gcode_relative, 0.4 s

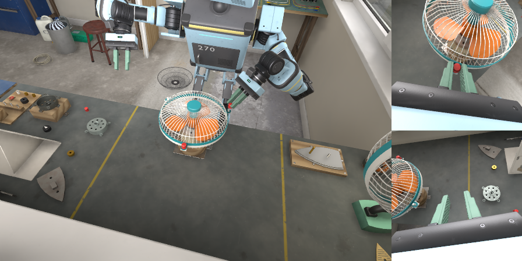R 563 -315 295, 69 15 -71, 21 -98 0, 31. L 562 137 210, 45 -54 -71, -77 -64 0, 16. Base. Camera 1233 115 797, -64 -11 -76, -22 97 4

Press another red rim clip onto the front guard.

T2 G91 G1 X4.0 Y-4.6 Z-18.5 A0.0 B0.0 C0.0 S0.0
